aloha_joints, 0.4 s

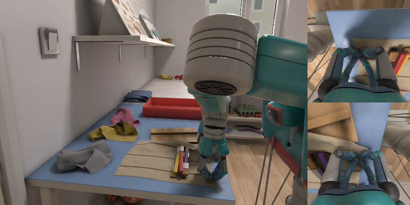R joints 118 32 -112 122 97 -48 -31, 328 -62 8, 0 2 -100, -71 70 1, 7, tips 0 -12 119, 9 0 118, 0 8 117, -9 0 118. L joints 106 40 -101 124 -89 62 148, 330 87 10, -1 1 -100, 71 70 0, 11, tips 0 14 119, 10 0 118, 0 -11 118, -10 0 118. Torso joints 297. Base. Camera 398 663 371, 17 -95 -24, -98 -18 0
[1.854, 0.693, -1.761, 2.166, -1.556, 1.090, 2.579, 0.09, 0.000, 0.014, 0.119, 0.010, 0.000, 0.118, 0.000, -0.011, 0.118, -0.010, 0.000, 0.118, 2.068, 0.564, -1.955, 2.126, 1.688, -0.841, -0.538, 0.06, 0.000, -0.012, 0.119, 0.009, 0.000, 0.118, 0.000, 0.008, 0.117, -0.009, 0.000, 0.118, 0.297, 0.000, 0.000, 0.000]

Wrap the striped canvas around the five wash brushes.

[1.853, 0.691, -1.761, 2.164, -1.556, 1.090, 2.579, 0.26, 0.000, 0.024, 0.124, 0.023, 0.000, 0.123, 0.000, -0.022, 0.123, -0.024, 0.000, 0.124, 2.064, 0.560, -1.955, 2.120, 1.689, -0.841, -0.541, 0.23, 0.000, -0.021, 0.123, 0.022, 0.000, 0.123, 0.000, 0.022, 0.123, -0.022, 0.000, 0.123, 0.297, 0.000, 0.000, 0.000]
